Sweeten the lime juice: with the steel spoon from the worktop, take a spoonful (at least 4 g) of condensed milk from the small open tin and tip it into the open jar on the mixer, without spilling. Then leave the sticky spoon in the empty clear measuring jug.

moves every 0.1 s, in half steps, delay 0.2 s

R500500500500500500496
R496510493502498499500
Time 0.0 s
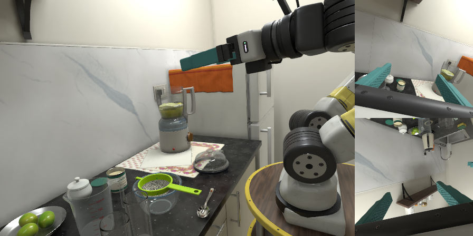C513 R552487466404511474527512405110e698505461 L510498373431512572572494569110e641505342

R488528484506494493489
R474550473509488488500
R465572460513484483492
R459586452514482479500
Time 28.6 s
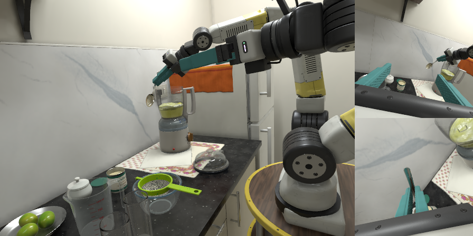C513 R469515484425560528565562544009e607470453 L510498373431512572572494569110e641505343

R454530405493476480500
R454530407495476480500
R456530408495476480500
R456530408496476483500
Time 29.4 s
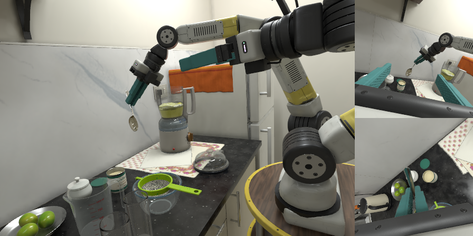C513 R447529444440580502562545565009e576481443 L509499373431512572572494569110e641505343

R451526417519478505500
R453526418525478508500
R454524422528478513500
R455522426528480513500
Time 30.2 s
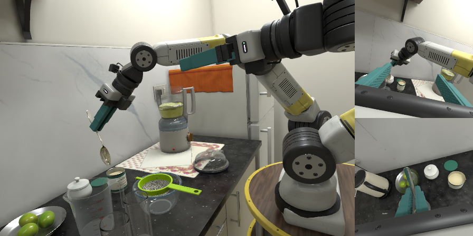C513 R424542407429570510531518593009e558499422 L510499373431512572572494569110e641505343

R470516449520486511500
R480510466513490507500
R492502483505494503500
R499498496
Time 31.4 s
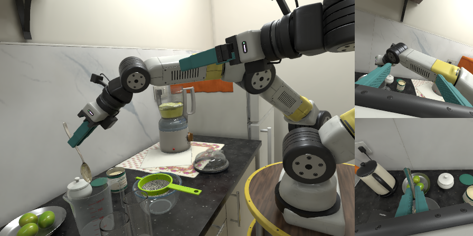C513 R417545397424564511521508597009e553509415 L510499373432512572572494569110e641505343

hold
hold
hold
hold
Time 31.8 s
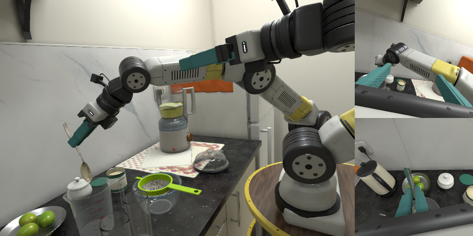C513 R417545397424564511521508597009e553509415 L510499373432512572572494569110e641505343

hold
hold
hold
hold
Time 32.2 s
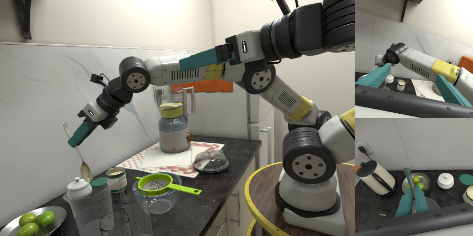C513 R417545397424564511521508597009e553509415 L510499373432512572572494569110e641505343

hold
hold
hold
hold
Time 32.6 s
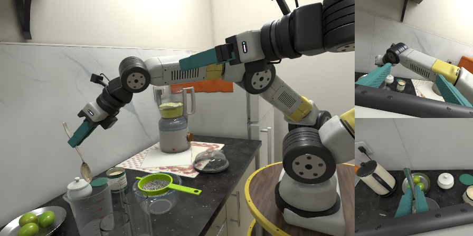C513 R417545397424564511521508597009e553509415 L510499373432512572572494569110e641505343

hold
hold
hold
hold
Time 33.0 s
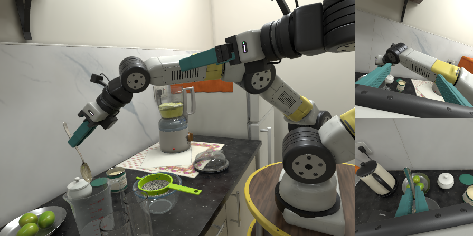C513 R417545397424564511521508597009e553509415 L510499373432512572572494569110e641505343

hold
hold
hold
hold
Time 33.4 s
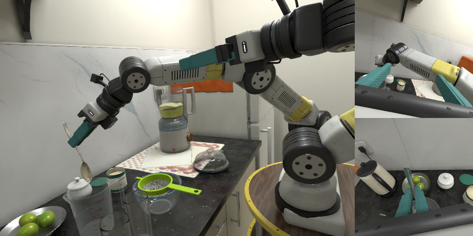C513 R417545397424564511521508597009e553509415 L510499373432512572572494569110e641505343

hold
hold
hold
hold
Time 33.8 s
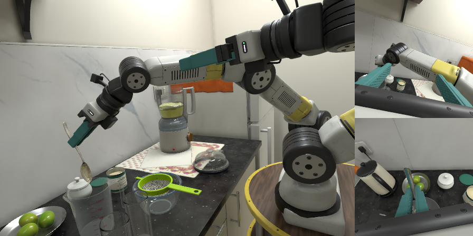C513 R417545397424564511521508597009e553509415 L510499373432512572572494569110e641505343

hold
hold
hold
hold
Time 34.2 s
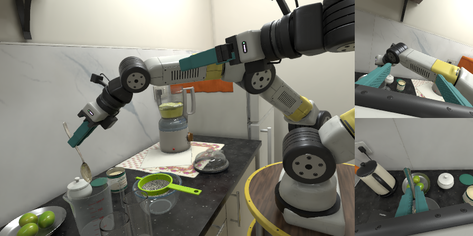C513 R417545397424564511521508597009e553509415 L510499373432512572572494569110e641505343

hold
hold
hold
hold
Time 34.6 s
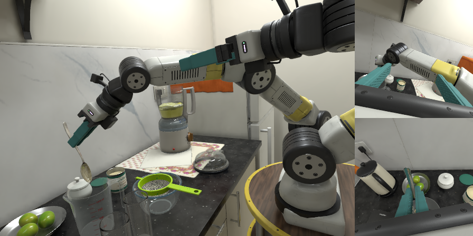C513 R417545397424564511521508597009e553509415 L510499373432512572572494569110e641505343

hold
hold
hold
R504520501499500496500
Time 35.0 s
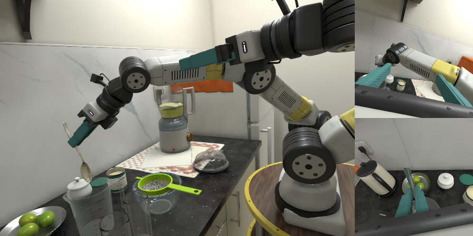C513 R417545397424564511521508597009e553509415 L510499373432512572572494569110e641505343

R501544502496500491500
R498574506493500486500
R498592508492500483500
R499598504492500483500
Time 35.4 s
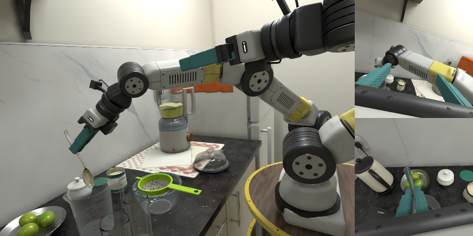C513 R417555397429570510522509597009e550512416 L510498373432512572572494569110e641505343

R501592502493500486500
R504584501497500489500
R504576501498500493500
R504558499497500495500
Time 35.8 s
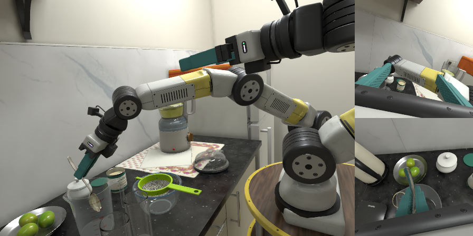C513 R416576398437577507523511597009e544520418 L510499373432512572572494569110e641505343

R506542502
R504526501
R504520501
R504510501
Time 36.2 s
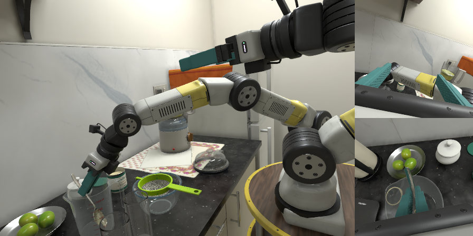C513 R417586398439579506523511597009e543522417 L510498373432512572572494569110e641505343

hold
hold
hold
hold
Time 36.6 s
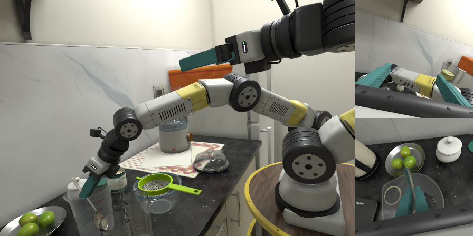C513 R417588398439579506523511597009e543522417 L510498373432512572572494569110e641505343

hold
hold
R502498501500500500517
hold
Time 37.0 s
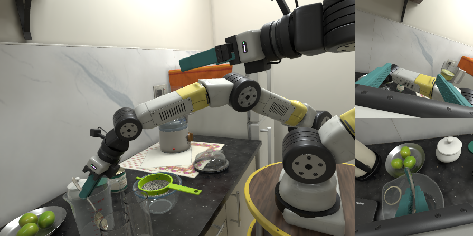C513 R417588398439579506523511597009e543522417 L510499373432512572572494569110e641505343

R504498501
hold
hold
hold
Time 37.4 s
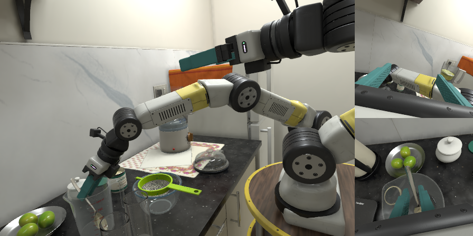C513 R417588398439579506523511597026e543523417 L510499373432512572572494569110e641505343

R506494502
R516480500
R530464497
R542446497500500500503
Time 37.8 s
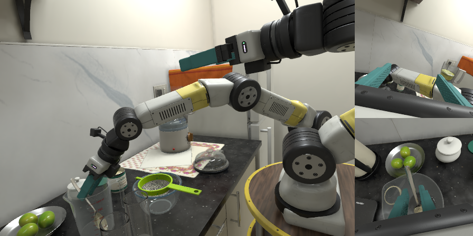C513 R418586398439579506523511597026e544521417 L509499373432512572572494569110e641505343

R550434497500500500527
R557424496e551440495
R557420496500500500540e553442495
R557416496500500500540
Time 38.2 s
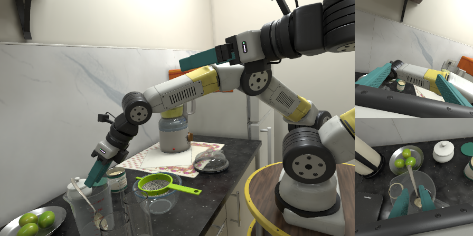C513 R428573397438578505523511597029e554507416 L510498373432512572572494569110e641505343

R554420498501500498540
R542436498501500498540
R527460499
R515480498
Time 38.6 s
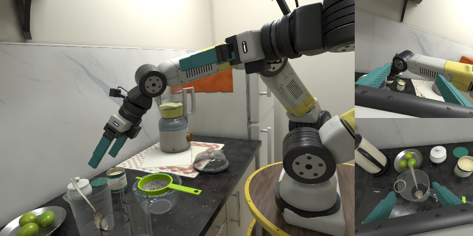C513 R438557396438579505523511597110e564497417 L510498373432512572572494569110e641505343

hold
hold
hold
hold
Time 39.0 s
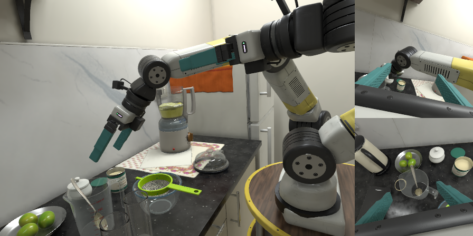C513 R440555395439579505523511597110e566496417 L509499373432512572572494569110e641505343

hold
hold
hold
hold
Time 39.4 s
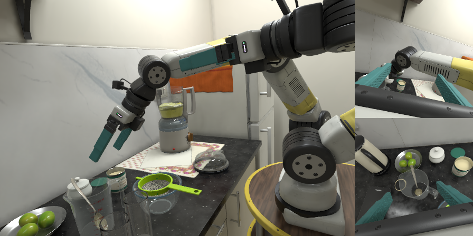C513 R440555396439579505523511597110e566496417 L510499373432512572572494569110e641505343

hold
hold
hold
hold
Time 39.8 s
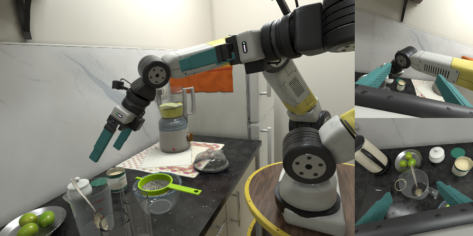C513 R440555396439579505523511597110e566496417 L510499373432512572572494569110e641505343

hold
hold
hold
hold
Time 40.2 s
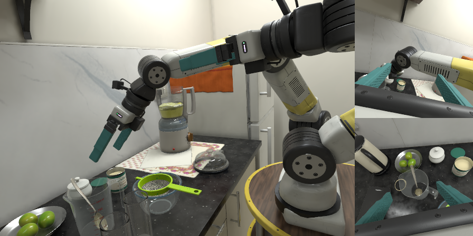C513 R440555396439579505523511597110e566496417 L510499373432512572572494569110e641505343

hold
hold
hold
hold
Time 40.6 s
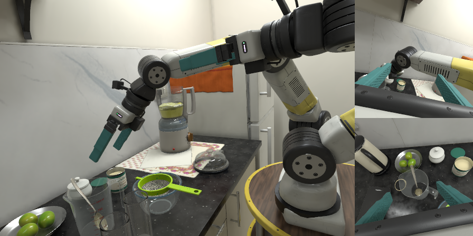C513 R440555396439579505523511597110e566496417 L510499373432512572572494569110e641505343

done
